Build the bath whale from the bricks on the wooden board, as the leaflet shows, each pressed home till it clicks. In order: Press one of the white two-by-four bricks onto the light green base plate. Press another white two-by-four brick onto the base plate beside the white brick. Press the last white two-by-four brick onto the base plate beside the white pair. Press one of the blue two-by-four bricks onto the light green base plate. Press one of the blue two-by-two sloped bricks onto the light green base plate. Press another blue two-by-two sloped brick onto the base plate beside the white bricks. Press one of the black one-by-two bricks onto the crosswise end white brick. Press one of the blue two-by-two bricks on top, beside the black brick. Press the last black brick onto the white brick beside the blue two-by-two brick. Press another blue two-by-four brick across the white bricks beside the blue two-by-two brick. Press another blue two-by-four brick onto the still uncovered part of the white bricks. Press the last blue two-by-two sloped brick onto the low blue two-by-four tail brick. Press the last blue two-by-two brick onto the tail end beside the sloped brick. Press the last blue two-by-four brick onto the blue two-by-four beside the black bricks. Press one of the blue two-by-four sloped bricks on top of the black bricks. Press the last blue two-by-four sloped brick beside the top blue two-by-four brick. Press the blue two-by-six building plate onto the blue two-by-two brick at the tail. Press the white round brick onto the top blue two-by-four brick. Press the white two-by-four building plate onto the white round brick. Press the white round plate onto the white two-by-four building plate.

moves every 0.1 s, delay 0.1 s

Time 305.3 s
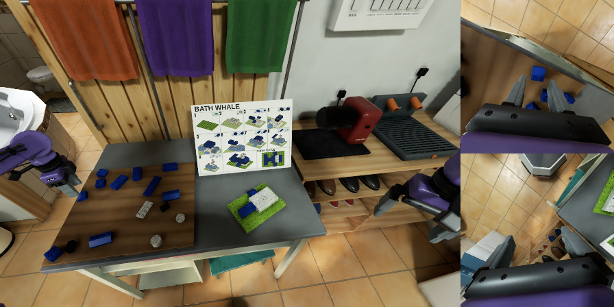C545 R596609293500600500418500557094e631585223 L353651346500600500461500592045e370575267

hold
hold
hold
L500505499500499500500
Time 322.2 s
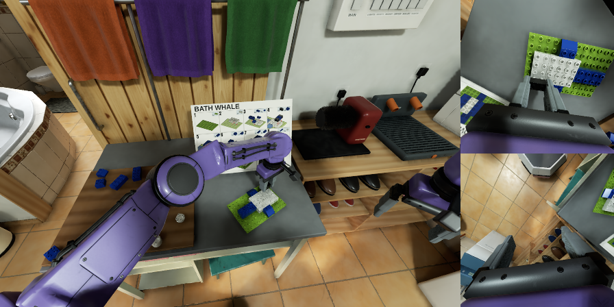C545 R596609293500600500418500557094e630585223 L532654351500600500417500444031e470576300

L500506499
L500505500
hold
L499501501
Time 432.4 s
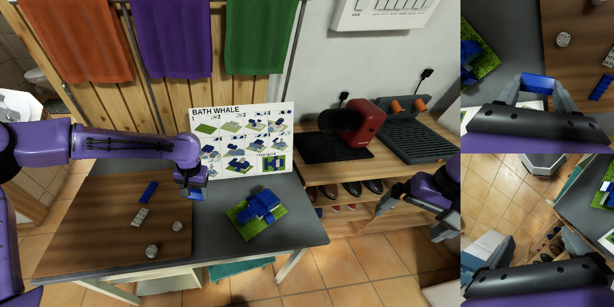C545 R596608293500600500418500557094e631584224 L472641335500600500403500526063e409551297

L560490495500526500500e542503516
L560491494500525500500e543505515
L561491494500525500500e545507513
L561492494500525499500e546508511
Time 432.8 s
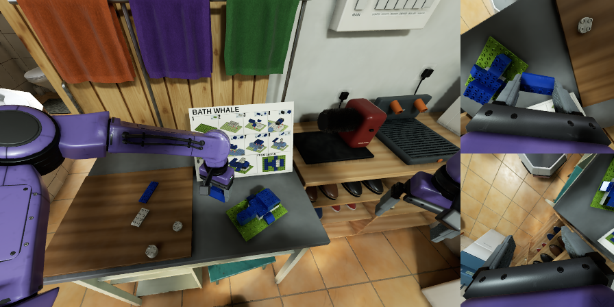C545 R596608293500600500418500557094e631584224 L489638333499600500413499550063e419552301

L561494494500525499500e546511509
L558497495500525499500
L554503495500524499500
L542511496500519499500
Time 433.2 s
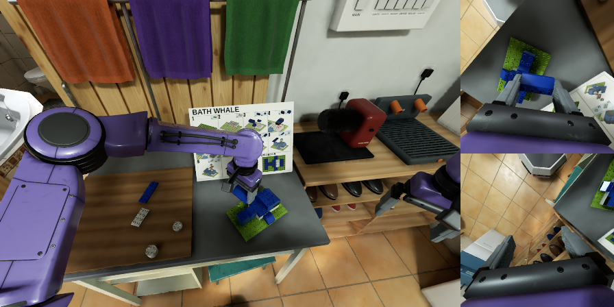C545 R596608293500600500418500557094e631584224 L509636331499600499431500572063e435555304

L528518497501513499500
L514520499
L505517500
L501511500500501500500e502508502
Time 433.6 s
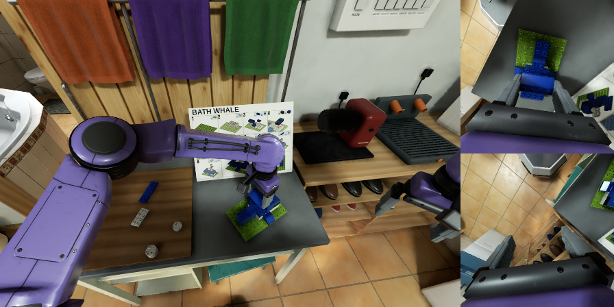C545 R596608293500600500418500557094e630584224 L521641330500600500445500583063e445560305

L500507500e500507502
hold
hold
hold
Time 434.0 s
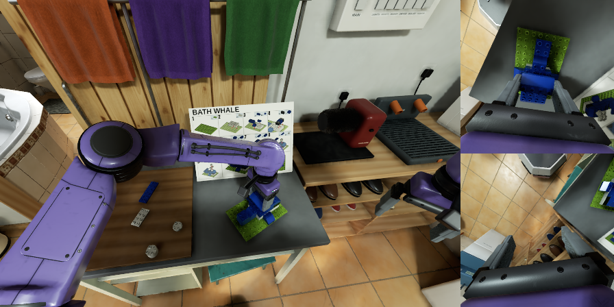C545 R596608293500600500418500557094e630584224 L521644330500600500445500584063e446563306

L499500500
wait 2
L499502500
L499505499500499500500
L499509499
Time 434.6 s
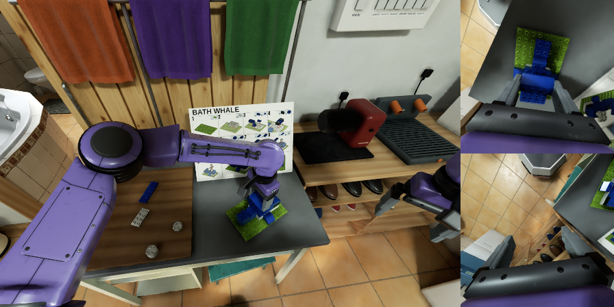C545 R596608293500600500418500557094e631584224 L521644330500600500445500584063e445563306

L500511499
L501511500
L502511501
L501509501
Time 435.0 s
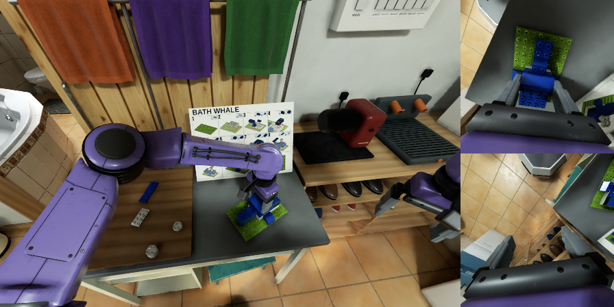C545 R596608293500600500418500557094e631584224 L521648330500600500445500583063e446564306

L501508501
L500509500
L500511500
L499515500
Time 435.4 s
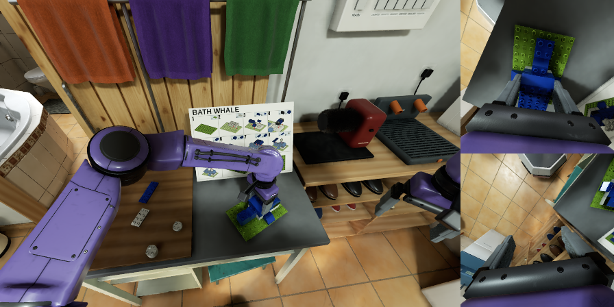C545 R596608293500600500418500557094e631584224 L522650331500600500445500583063e447565306

L499517500
L499511500
L499503500e498504501
L499501500
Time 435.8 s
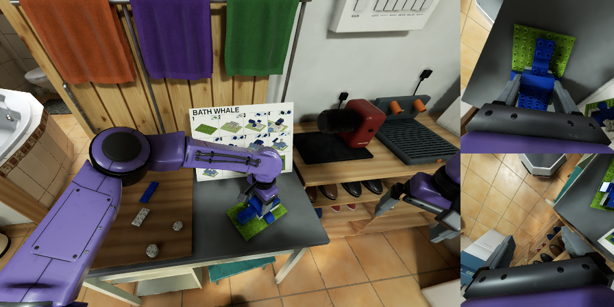C545 R596608293500600500418500557094e631584224 L522651331500600500445500583063e447566307

hold
hold
hold
hold
hold
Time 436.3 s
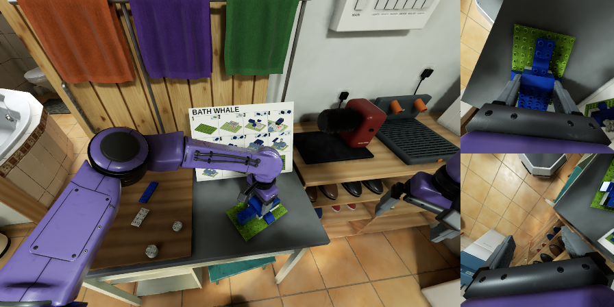C545 R596608293500600500418500557094e630584224 L521651331500600500445500583063e447566306

L499501499499500500510
hold
hold
L500500500500500500500
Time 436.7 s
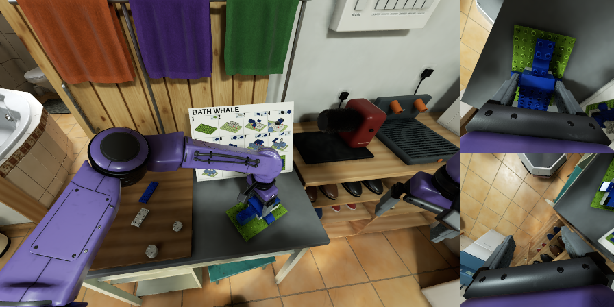C545 R596608293500600500418500557094e631584224 L521651330500600500445500583073e446566306

L500494500
L500485500
L496477501
L489472502500499500500
L475474505500497500500
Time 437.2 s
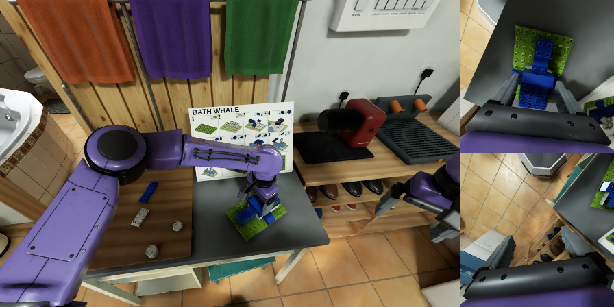C545 R596608293500600500418500557094e630584224 L521646330500600500445500583073e445563306

L458479508500495500500e461485498
L443487511500492500500e450488497
L434494512500490500500e444492495
L430498513500487500472e443493491
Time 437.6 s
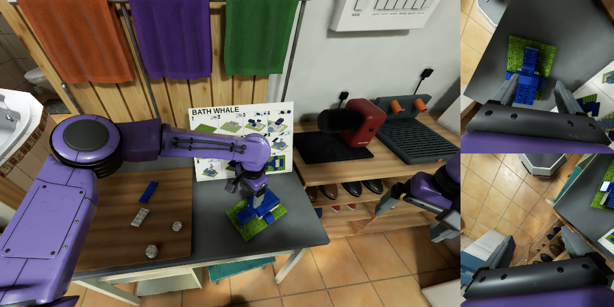C545 R596608293500600500418500557094e630584224 L510640333500600500441500581073e435559305

L429501513499485501500e445495488
L428502513499483501500e447496485
L428502513499481501500e449499483
L428502513500480501500
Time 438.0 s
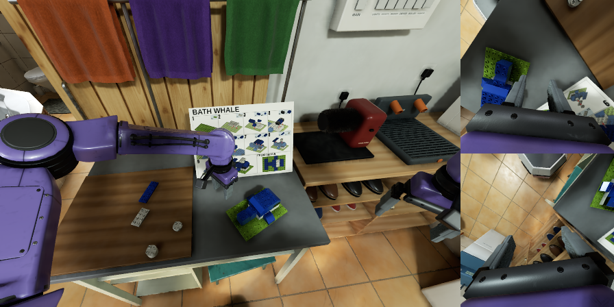C545 R596608293500600500418500557094e631584224 L488640337500600500429500571045e417556302

L428502513500480500500
L428503513500480500500e456503477
L428502513500480500500e458506476
L428502514500481501500e461507475
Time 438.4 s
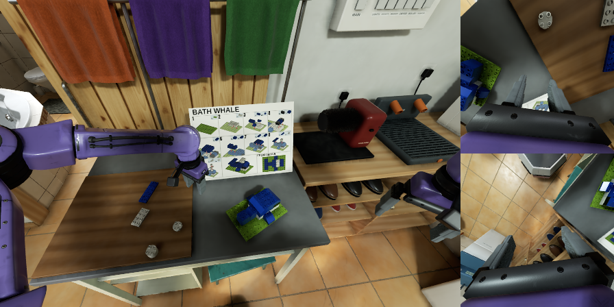C545 R596608293500600500418500557094e631584224 L464640342501600500415501553045e401556295

L428502514500482501500e465509476
L429503513500484501500e468511476
L429504513500487501500
L433508512499489501500
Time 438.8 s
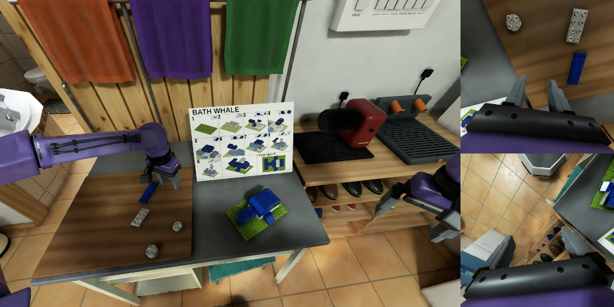C545 R596608293500600500418500557094e631584224 L441641346501600500406500534045e388559287

L439513511500492500500
L453520509500494500500
L470526506
L485525503e498512502
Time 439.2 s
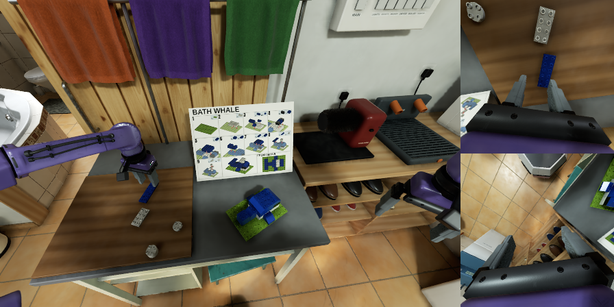C545 R596608293500600500418500557094e631584224 L421645350501600500403501524045e381563281

L494519501e500508503
L499511500e500506502
Le500503501
hold
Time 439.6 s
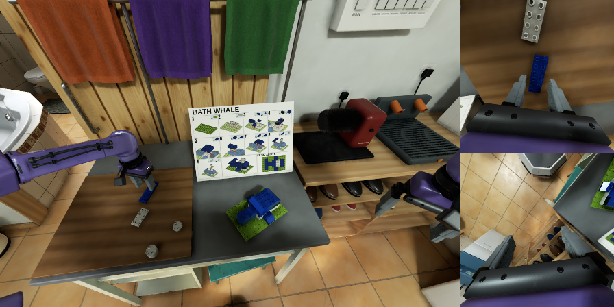C545 R596608293500600500418500557094e631584223 L417651351500600500403500523045e381566281

hold
hold
L500505500
L500510499
L500517499
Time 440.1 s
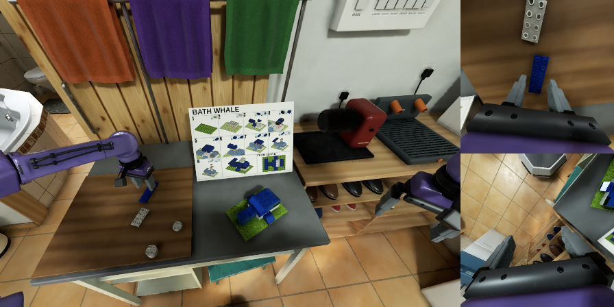C545 R596607293500600500418500557094e631584224 L417652351500600500403500523045e381567282

L500521500
L499520500
L499515500
L500508500500500500500
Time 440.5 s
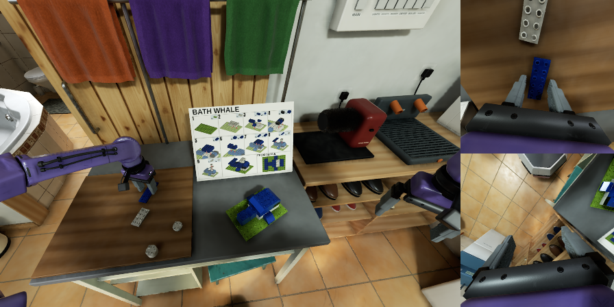C545 R596607293500600500418500557094e631584224 L417659351500600500403500523045e382569283

hold
L500501500
L500500500500500500460
L500500500500500500460
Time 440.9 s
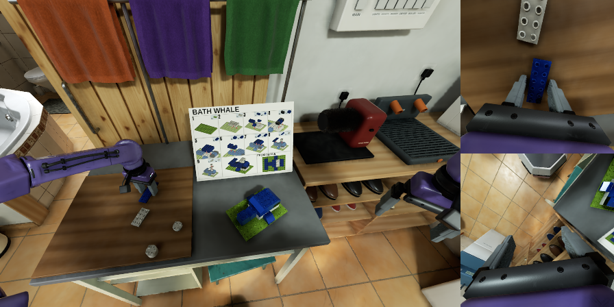C545 R596607293500600500418500557094e631584224 L417660351500600500403500523045e382569284

L500500500500500500467
hold
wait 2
L500490500
L501481500
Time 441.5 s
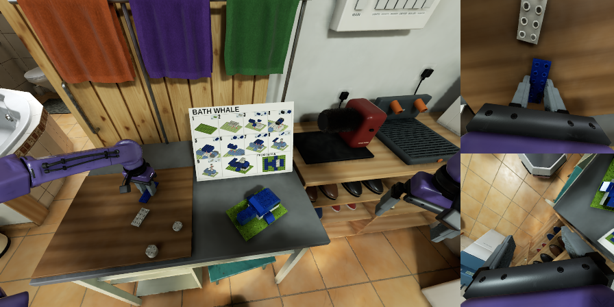C545 R596607293500600500418500557094e631584224 L417660351500600500403500523031e382569284

L506471498
L514468495500498500500e498488494
L529469490500496500500e503487499
L545473486500493500500e509485505
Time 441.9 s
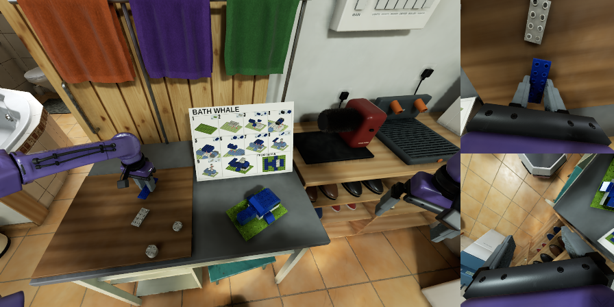C545 R596607293500600500418500557094e631584224 L419651350500600500403500522031e381566282

L558479482499490500500e517480511
L565485480499486500500e523479516
L568488479499483500500e528480519
L568490479500480500500
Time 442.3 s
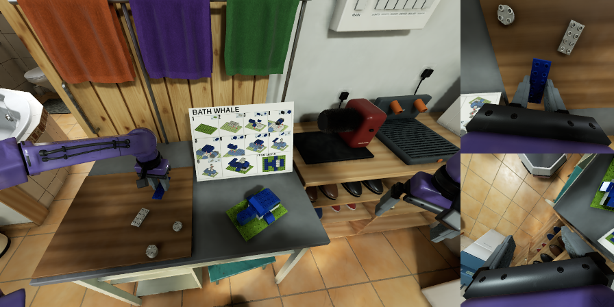C545 R596608293500600500418500557094e631584224 L437645345500600500401500510031e385560285

L568490479500478500500
L568491478500477500500e541477519
L569491478500477499500e545478518
L569491478500477499500e546479515
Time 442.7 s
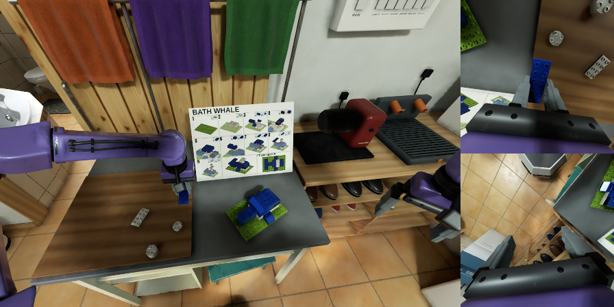C545 R596608293500600500418500557094e631584224 L462641337499600500401499483031e401551293

L569491478500478499500e551480513
L568491478500478499500e554481511
L568491479500480500500e556484509
L568492479500482500500e557487506
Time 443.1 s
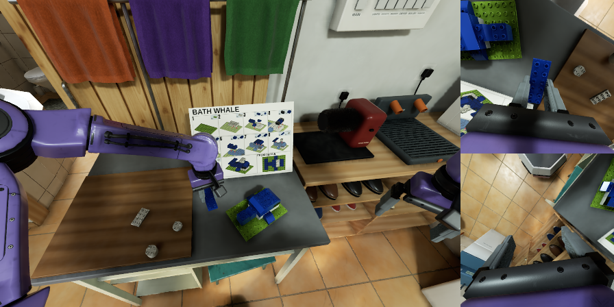C545 R596608293500600500418500557094e631584224 L485638329499600500409499459031e418544296

L565497480500486500500e555493505
L559503481500489499500e551498504
L545512486500493499500e540504504
L529518491500496499500e528508505
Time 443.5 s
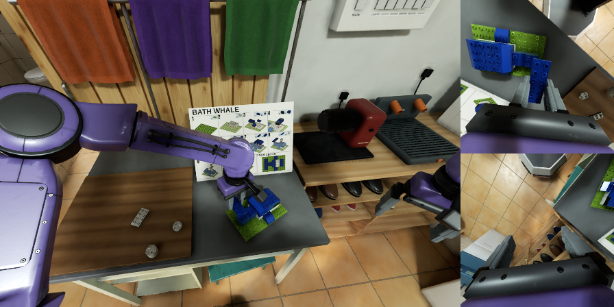C545 R596608293500600500418500557094e630584224 L503638324499600500415499447031e432543298

L514519496e516510505
L505516498
L501512500
L500508500
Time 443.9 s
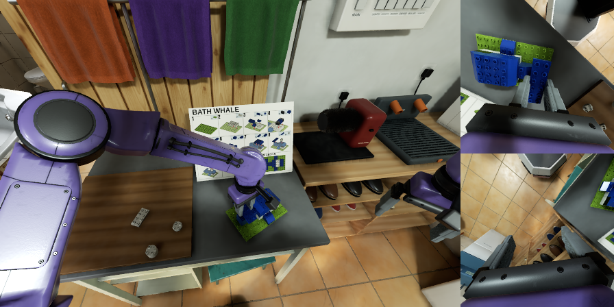C545 R596608293500600500418500557094e631584223 L508644322500600499416499445031e440545299

hold
hold
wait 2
L499504499
L499509499500499500500
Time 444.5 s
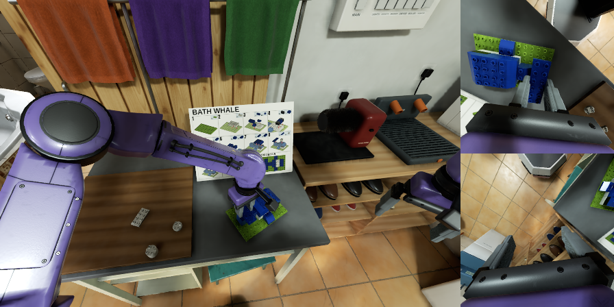C545 R596608293500600500418500557094e631584224 L508645322500600500416500445031e441546299

L499513499
L500514500
L500512500
L500511500
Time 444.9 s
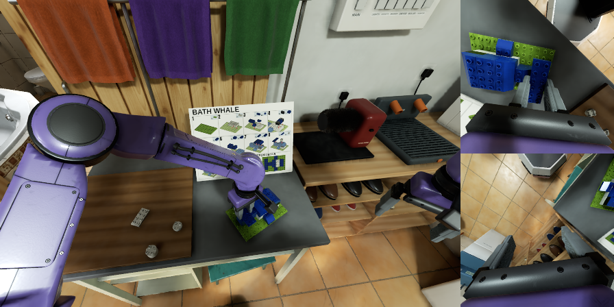C545 R596608293500600500418500557094e631584224 L508649322500600499417499445031e442547300

L500510500
L500512500e501508504
L500513500
L500516500
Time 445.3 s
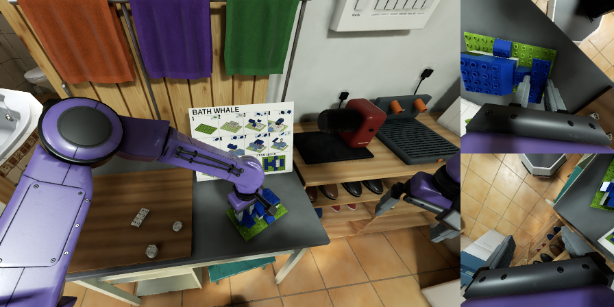C545 R596608293500600500418500557094e631584224 L508652322500600500417500445031e443549301

L500508500500500500500
L500502500
L500500500
hold
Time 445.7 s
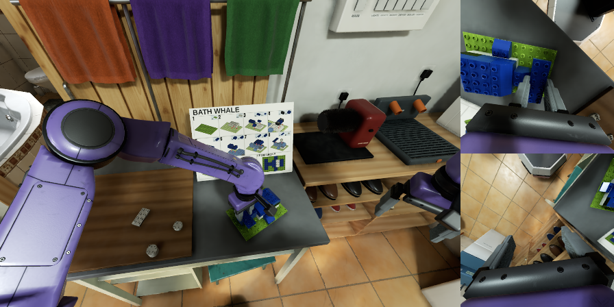C545 R596608293500600500418500557094e631584224 L508652322500600500417500445031e443549301

hold
hold
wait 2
L499501500
L499501500500500500510
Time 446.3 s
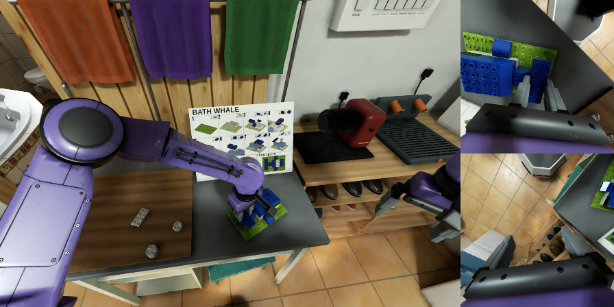C545 R596608293500600500418500557094e631584224 L508652322500600500417500445031e443549301

L499501500500500500509
hold
L500500500
L500498500
L500491500
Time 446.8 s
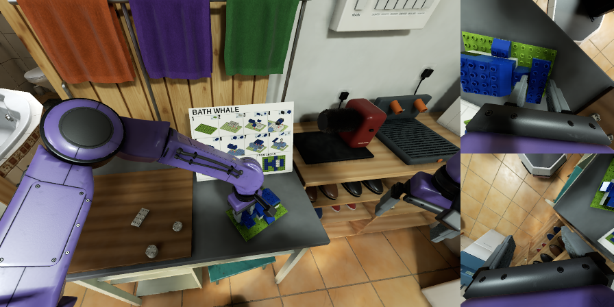C545 R596608293500600500418500557094e631584224 L508653322500600500417500445040e443549301

L500483500
L497474499e489489495
L492470497500502500500
L478472494500504500500
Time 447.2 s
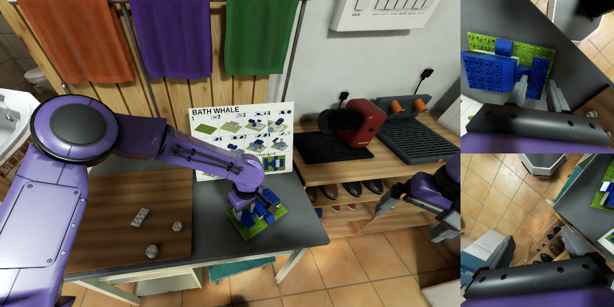C545 R596608293500600500418500557094e630584224 L508647322500600500417500445040e440546299

L464479490500508500505
L450487487500512500500e450488489
L441493485499515500500e442493487
L436498483499519500500e437499485
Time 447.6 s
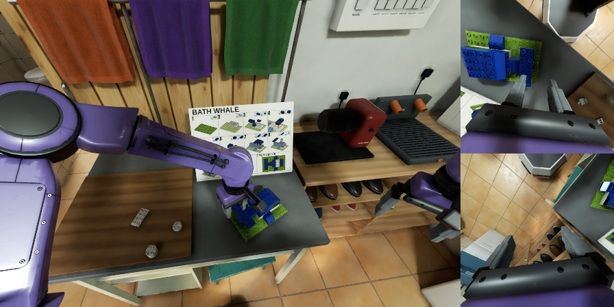C545 R596608293500600500418500557094e630584224 L498640319500600501413500451045e430541297

L434501483499521500500e435503481
L434503482500524501500e433507477
L434503482500524501500e434513473
L433503482500524501500e434518467
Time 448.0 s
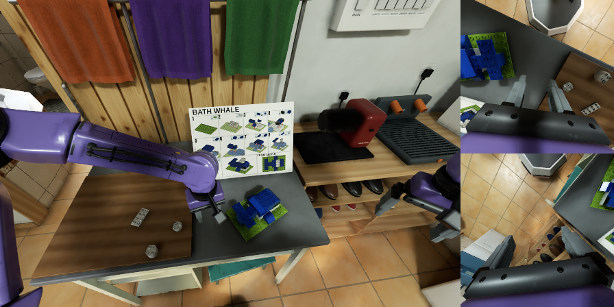C545 R596608293500600500418500557094e631584224 L478640314501600500404501471045e409541291

L433503482499524501500e434522460
L433505482499522501500e435528454
L435508482499519501500e439535450
L443513484500515501500e448540452
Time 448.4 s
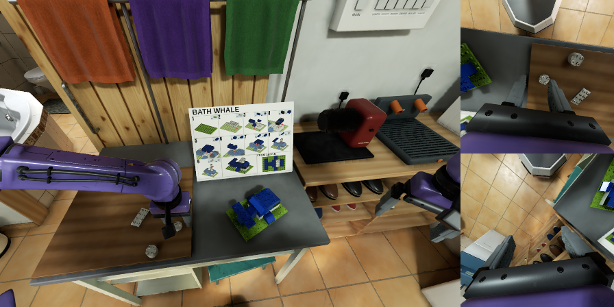C545 R596608293500600500418500557094e631584224 L456641309501600500400501498045e387548279

L452518486500511501500
L468524490500507501500
L481527494
L491523498
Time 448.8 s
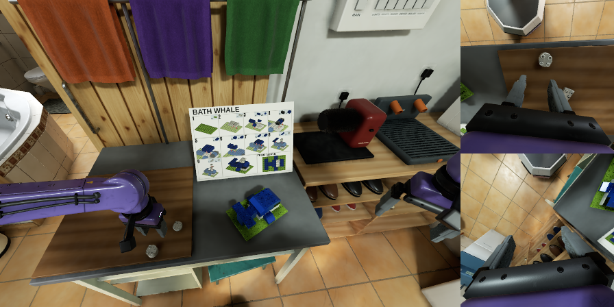C545 R596607293500600500418500557094e631584224 L439646304501600500401501513045e371563264

L497515500
L499507500
hold
hold
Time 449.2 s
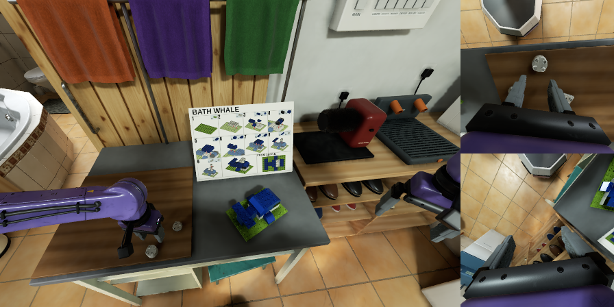C545 R596608293500600500418500557094e630584223 L437651304500600500401500513045e371563265

hold
hold
B496500500
B486500500
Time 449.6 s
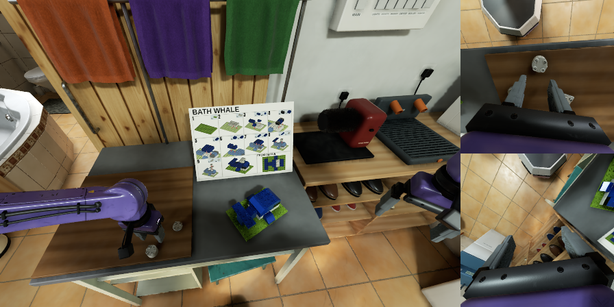C545 R596607293500600500418500557094e631584224 L437652304500600500401500513045e371563265

B477500500
B477500500
hold
hold
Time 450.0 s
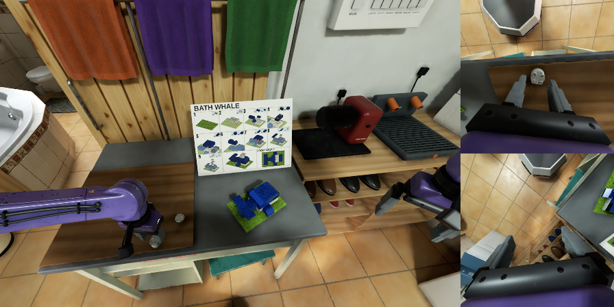C545 R596607294500600500418500557094e631584226 L437651304500600501401500513045e371563267

hold
hold
hold
hold
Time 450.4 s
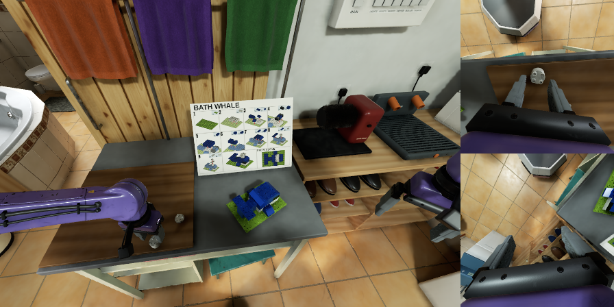C546 R596608293500600499418501557094e630584222 L437652303500600500401500513045e371563263

hold
hold
hold
hold
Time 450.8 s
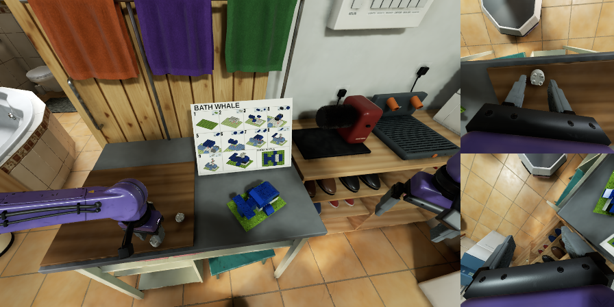C545 R596608293500600500418500557094e631584223 L437652304500600500401500513045e371563265

hold
hold
hold
L500505500500499500500
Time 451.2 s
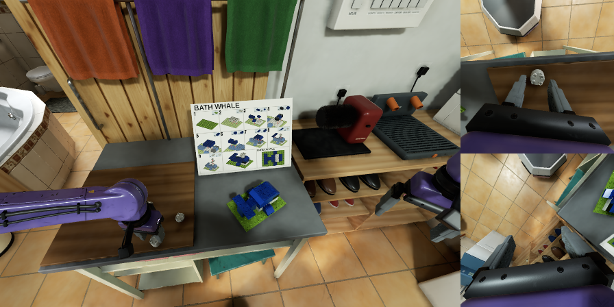C545 R596607293500600500418500557094e631584224 L437652304500600500401500513045e371563265

L499510498
L499515497
L499517498
L500516500
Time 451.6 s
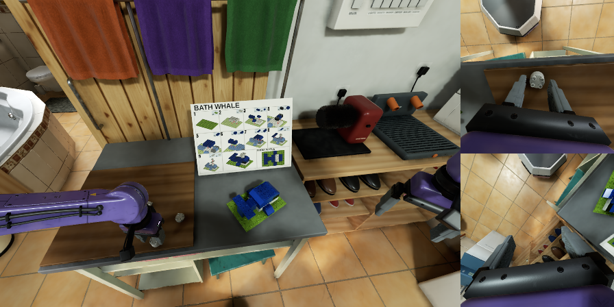C545 R596607293500600500418500557094e631584224 L437655303500600500401500512045e371564265

L500513500
hold
L500503500
hold
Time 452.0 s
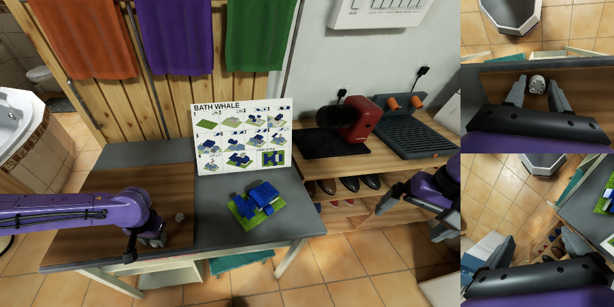C545 R596608293500600500418500557094e631584223 L437659303500600500401500512045e372564268

L500500500500500500460
L500500500500500500460
L500500500500500500466
hold
